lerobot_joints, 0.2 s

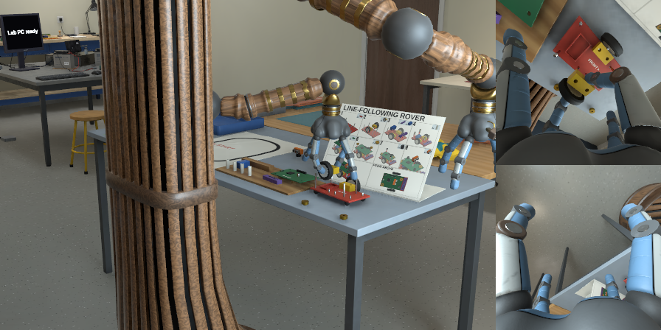R joints 91 70 -108 94 68 -75 -80, 514 -631 968, 0 0 -100, 0 100 0, 195, tips 0 -110 179, 109 0 179, 0 109 179, -109 0 179. L joints -76 12 38 96 -9 -105 -148, 464 -126 894, 1 1 -100, 100 -8 1, 42, tips 0 31 177, 127 0 173, -1 -31 178, -116 0 177. Torso joints 562. Base. Camera -1030 -1512 1467, 61 74 -27, 77 -64 -1
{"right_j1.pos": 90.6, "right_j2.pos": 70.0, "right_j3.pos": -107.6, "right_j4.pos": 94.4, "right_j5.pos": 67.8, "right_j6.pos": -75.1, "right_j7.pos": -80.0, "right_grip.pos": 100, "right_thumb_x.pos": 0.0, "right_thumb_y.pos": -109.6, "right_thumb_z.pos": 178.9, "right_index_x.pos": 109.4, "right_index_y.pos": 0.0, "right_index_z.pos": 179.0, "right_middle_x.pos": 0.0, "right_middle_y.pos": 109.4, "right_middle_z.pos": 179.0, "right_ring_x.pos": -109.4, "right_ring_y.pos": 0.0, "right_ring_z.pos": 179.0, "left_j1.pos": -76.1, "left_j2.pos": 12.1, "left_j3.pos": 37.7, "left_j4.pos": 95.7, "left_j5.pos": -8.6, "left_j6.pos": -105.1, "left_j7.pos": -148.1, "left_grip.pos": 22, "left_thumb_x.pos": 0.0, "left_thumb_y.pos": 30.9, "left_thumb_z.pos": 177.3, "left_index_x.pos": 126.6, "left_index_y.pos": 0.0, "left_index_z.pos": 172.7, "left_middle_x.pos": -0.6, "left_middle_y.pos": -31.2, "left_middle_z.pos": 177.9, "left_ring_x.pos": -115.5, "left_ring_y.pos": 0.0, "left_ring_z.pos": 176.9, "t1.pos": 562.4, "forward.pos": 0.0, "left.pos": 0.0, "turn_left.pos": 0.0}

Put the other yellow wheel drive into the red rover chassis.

{"right_j1.pos": 90.6, "right_j2.pos": 69.9, "right_j3.pos": -107.7, "right_j4.pos": 94.3, "right_j5.pos": 67.8, "right_j6.pos": -75.0, "right_j7.pos": -80.1, "right_grip.pos": 100, "right_thumb_x.pos": 0.0, "right_thumb_y.pos": -109.6, "right_thumb_z.pos": 178.9, "right_index_x.pos": 109.4, "right_index_y.pos": 0.0, "right_index_z.pos": 179.0, "right_middle_x.pos": 0.0, "right_middle_y.pos": 109.4, "right_middle_z.pos": 179.0, "right_ring_x.pos": -109.4, "right_ring_y.pos": 0.0, "right_ring_z.pos": 179.0, "left_j1.pos": -77.7, "left_j2.pos": 12.0, "left_j3.pos": 39.3, "left_j4.pos": 91.4, "left_j5.pos": -8.5, "left_j6.pos": -100.1, "left_j7.pos": -147.6, "left_grip.pos": 14, "left_thumb_x.pos": 0.0, "left_thumb_y.pos": 15.5, "left_thumb_z.pos": 169.8, "left_index_x.pos": 130.0, "left_index_y.pos": 0.0, "left_index_z.pos": 170.7, "left_middle_x.pos": -0.8, "left_middle_y.pos": -8.1, "left_middle_z.pos": 166.8, "left_ring_x.pos": -115.1, "left_ring_y.pos": 0.0, "left_ring_z.pos": 177.1, "t1.pos": 563.1, "forward.pos": 0.1, "left.pos": 0.0, "turn_left.pos": 0.0}
